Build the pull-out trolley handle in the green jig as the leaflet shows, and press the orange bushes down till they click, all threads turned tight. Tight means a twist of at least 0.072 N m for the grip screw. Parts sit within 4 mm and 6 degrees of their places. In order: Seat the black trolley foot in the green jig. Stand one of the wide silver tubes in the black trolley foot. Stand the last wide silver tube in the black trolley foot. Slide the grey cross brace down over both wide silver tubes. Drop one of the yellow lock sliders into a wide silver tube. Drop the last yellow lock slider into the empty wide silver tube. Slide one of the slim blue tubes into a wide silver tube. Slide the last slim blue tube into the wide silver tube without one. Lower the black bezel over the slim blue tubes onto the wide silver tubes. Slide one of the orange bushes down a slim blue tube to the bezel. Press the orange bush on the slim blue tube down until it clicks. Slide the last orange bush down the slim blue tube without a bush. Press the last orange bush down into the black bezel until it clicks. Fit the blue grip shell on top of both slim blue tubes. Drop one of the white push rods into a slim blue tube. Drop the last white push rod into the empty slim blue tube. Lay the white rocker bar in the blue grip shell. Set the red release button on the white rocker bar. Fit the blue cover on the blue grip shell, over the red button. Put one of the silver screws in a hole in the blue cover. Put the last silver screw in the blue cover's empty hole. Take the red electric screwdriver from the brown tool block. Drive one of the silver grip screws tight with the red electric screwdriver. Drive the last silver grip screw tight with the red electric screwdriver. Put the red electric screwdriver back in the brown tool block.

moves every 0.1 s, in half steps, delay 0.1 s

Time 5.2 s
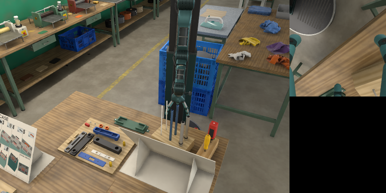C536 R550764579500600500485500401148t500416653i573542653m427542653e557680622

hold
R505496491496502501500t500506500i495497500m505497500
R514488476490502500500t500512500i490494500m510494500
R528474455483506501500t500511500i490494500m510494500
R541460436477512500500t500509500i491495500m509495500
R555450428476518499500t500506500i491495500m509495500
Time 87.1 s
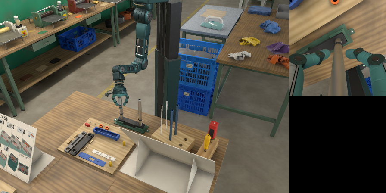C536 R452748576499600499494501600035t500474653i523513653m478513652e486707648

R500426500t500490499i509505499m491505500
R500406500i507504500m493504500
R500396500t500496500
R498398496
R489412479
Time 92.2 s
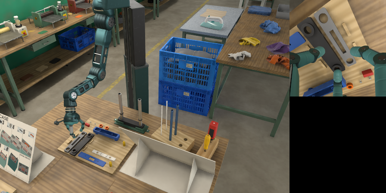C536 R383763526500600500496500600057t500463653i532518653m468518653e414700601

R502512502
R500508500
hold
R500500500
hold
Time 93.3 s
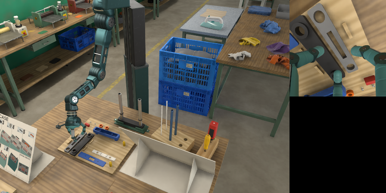C536 R383772527500600500495500600060t500461653i533519653m467519653e414700601

R500526502
R500516500
R500510500
R500506500
hold
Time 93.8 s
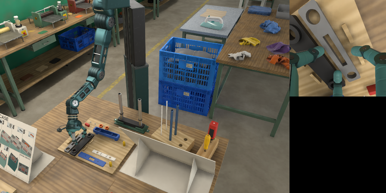C536 R382778528500600499495501600060t500462652i533519653m467519653e413699599

R497506504
R493506505
R491504507
R491504507
R490500503
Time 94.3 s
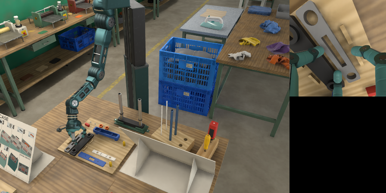C536 R381779528500600499495501600061t500461653i533519653m467519653e413699600

R492500503
hold
hold
R504502500
R508502497
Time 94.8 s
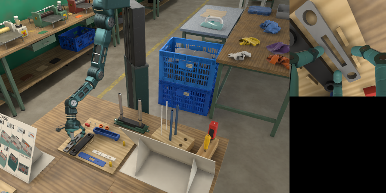C536 R380779529500600499495501600061t500461653i533519653m467519653e412699600

R508500497
hold
hold
hold
R500502500
R502506498
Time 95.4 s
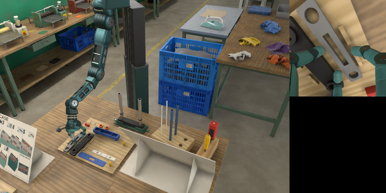C536 R381779528500600500495500600061t500461653i533519653m467519653e412699600

R502508498
R500508500
R500506502
R500506500
hold
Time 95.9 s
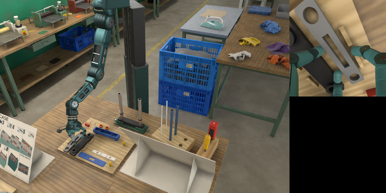C536 R381781528500600500495500600061t500461653i533519653m467519653e412699599

hold
hold
Rt500506500i495497500m505497500
Rt500512500i490494500m510494500
Rt500512500i489494500m511494500
Rt500503499i496498499m504498499
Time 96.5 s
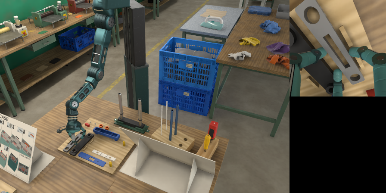C536 R381781528500600500495500600047t500469653i528516653m472516653e412699599

Rt500503498i493496497m505497497
hold
Rt500506498i491495497m506496498
hold
Rt500505499
hold
Rm505497498
R500496502
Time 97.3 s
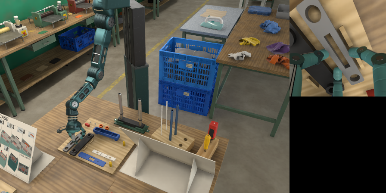C536 R381781528500600500495500600042t500472652i528516652m476514652e412699599

R500488502
R500480500
R500478498
R500480498
R500484500
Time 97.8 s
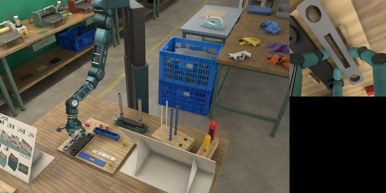C536 R381778528500600500495500600042t500472652i528516653m476514651e413700600

R500490500
R498496500502500500500
hold
R500500500
hold
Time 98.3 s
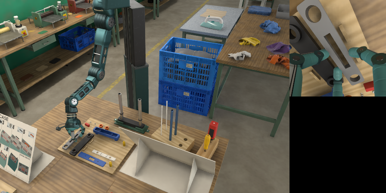C536 R381776528500600500495500600042t500472652i528516653m476514651e413700600

R500494500
R500482500e500484502
R500466500e500466502
R500452500e502456502
R500446500e502458504
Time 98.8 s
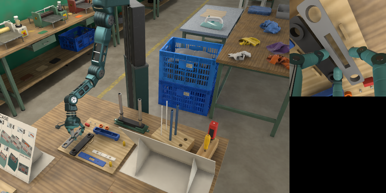C536 R381771528500600500495500600042t500472652i528516653m476514651e413697600

R500450500e502460504
R500458500e500460502
R500464500e500460500
R500466500e500460500
R500474500e500460498
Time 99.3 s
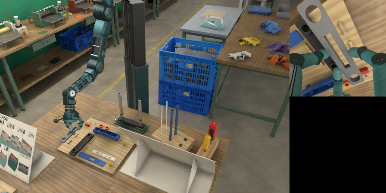C536 R381759528500600500495500600042t500472652i528516653m476514651e413686601

Re500476498
hold
hold
hold
hold
R517494504500494500500
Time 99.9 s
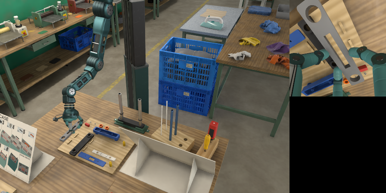C536 R381757528500600500495500600042t500472652i528516653m476514651e413681600

R537486507500486500500
R562476512500474500500
R574468515500466500500
R581466520500462500500
R579466520500462500500
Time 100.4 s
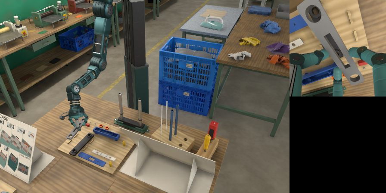C536 R392753530500600500479500598042t500472652i528516653m476514651e418684606

R577468521500462500500
R573468521500462498500
R569468524502462498500
R568466526502462498500
R566466526500462500500
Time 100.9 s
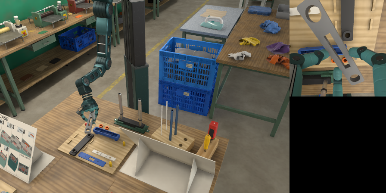C536 R412744536499600500447500585042t500472652i528516653m476514651e425687613

R564466526500462500500
R564466526502462498500
R562466528502460498500
R560466529502462498500
R556466529500462500500
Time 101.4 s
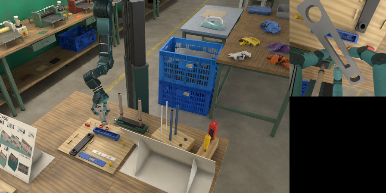C536 R429735543500600500421500562042t500472652i528516653m476514651e428688618

R556464531500462500500
R557464533502462500500
R555462533502462498500
R555462533502462498500
R555462533502462500500
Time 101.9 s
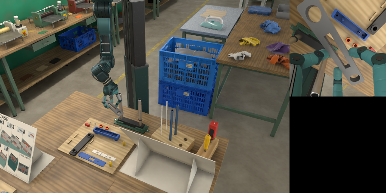C536 R444726551499600499405500532042t500472652i528516653m476514651e431688620

R552462532502464500500
R544464529500468500500
R535472524500474498500
R524480517502482498500
R515486510502488500500
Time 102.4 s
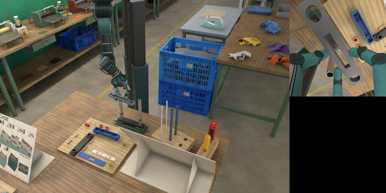C536 R456717559499600499400499502042t500472652i528516653m476514651e432688619

R511492505
R506494503500496500500
hold
R502498500
hold
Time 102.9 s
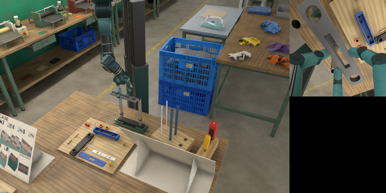C536 R458715561499600500400499495042t500472652i528516653m476514651e433688618

hold
R507504511496500500500
R517508524492500501500
R525512535490500503500
R527512541486500504500
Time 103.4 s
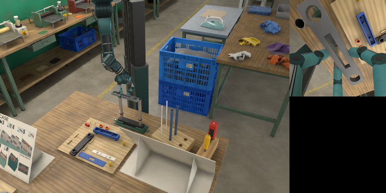C536 R461716563499600496400499495042t500473652i528516653m476514651e433688621

R530514543486498504500
R527516539486498504500
R520518528483500506500
R510520517481500508500
R503516508487500506500
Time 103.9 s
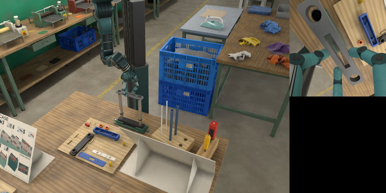C536 R467720572494598483400493495042t500473652i528516653m476514651e429688635

R500508502
R500504498
hold
R500502496
R498502496
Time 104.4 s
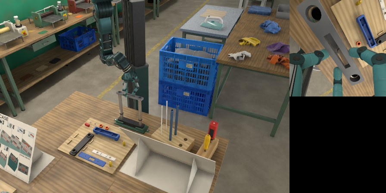C536 R467722572492597479401491496042t500473652i528516653m476514651e427688639

R497502494502500500500
R497500494506500497500
R497498492515500492500
R497498494523500489500
R498498496523500489500
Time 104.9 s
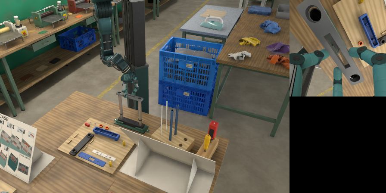C536 R467722571496599486400495495042t500473652i528516653m476514651e429688636

R498500500519500492500
R500502500511500495500
hold
hold
R500500500500500500500
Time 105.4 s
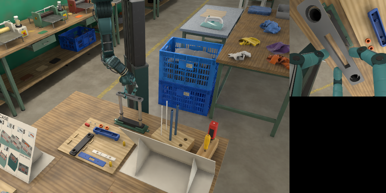C536 R467722571501600497400501495042t500473652i528516653m476514651e431689631

R500500500
hold
R500502500
R500518502
R500538502
R500560502
R502576502
